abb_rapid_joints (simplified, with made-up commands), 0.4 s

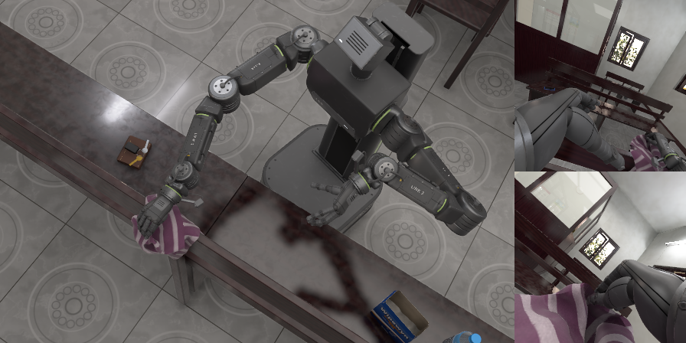R joints 84 12 -83 45 12 -21 72, 826 -61 490, 70 16 -70, 68 14 72, 0, tips 13 34 106, 14 44 106, 4 39 106, -11 38 102, -24 40 92. L joints 120 76 -81 134 64 -67 127, 478 213 700, 61 -67 -43, -76 -64 -8, 81, tips 13 10 103, 18 -89 104, 3 -89 105, -11 -90 102, -24 -88 86. Torso joints 594. Camera 1048 469 2161, -32 -26 -91, -74 67 7
T_ROB_R: MoveAbsJ [83.9,12.1,-82.8,44.6,11.5,-21.1,71.8], v10, fine, tool0;
T_ROB_R: g_MoveTo 0.0;
T_ROB_R: Set_thumb [12.7,33.9,105.5];
T_ROB_R: Set_index [14.2,44.3,105.9];
T_ROB_R: Set_middle [3.9,39.4,105.8];
T_ROB_R: Set_ring [-10.7,38.5,102.2];
T_ROB_R: Set_little [-23.5,40.1,91.9];
T_ROB_L: MoveAbsJ [120.1,76.0,-80.6,133.6,64.3,-67.1,127.1], v10, fine, tool0;
T_ROB_L: g_MoveTo 80.6;
T_ROB_L: Set_thumb [12.6,10.3,103.3];
T_ROB_L: Set_index [17.8,-89.0,104.3];
T_ROB_L: Set_middle [3.3,-89.5,105.3];
T_ROB_L: Set_ring [-10.6,-90.1,102.1];
T_ROB_L: Set_little [-23.7,-87.9,85.8];
Set_torso [593.6];

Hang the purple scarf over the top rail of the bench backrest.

T_ROB_R: MoveAbsJ [83.0,12.0,-82.7,44.5,11.0,-21.1,71.6], v30, fine, tool0;
T_ROB_R: Set_thumb [14.7,56.5,95.7];
T_ROB_R: Set_index [16.5,29.5,100.0];
T_ROB_R: Set_middle [4.1,33.9,102.8];
T_ROB_R: Set_ring [-10.7,39.2,102.2];
T_ROB_R: Set_little [-23.4,40.3,91.8];
